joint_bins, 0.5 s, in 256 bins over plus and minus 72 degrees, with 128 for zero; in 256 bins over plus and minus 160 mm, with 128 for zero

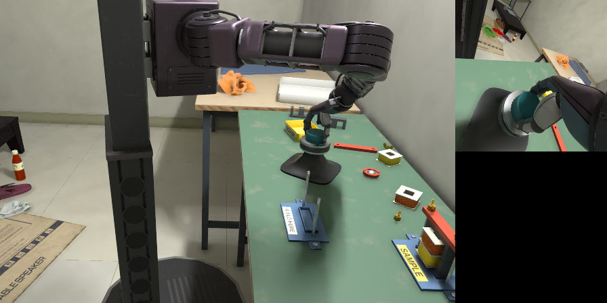R joints 98 45 -122 107 -53 42 111, 407 -87 910, 0 0 -100, -26 97 0, 48, tips 13 9 105, 20 70 105, 5 70 105, -8 34 53, -18 33 48. Torso joints 679. Base. Camera -135 -960 1338, 27 85 -44, 96 -29 4

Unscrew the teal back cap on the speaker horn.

121 123 133 118 132 141 109 106 128 129 127 128 128 128 128 128 128 128 128 125 128 128 126 128 128 128 128
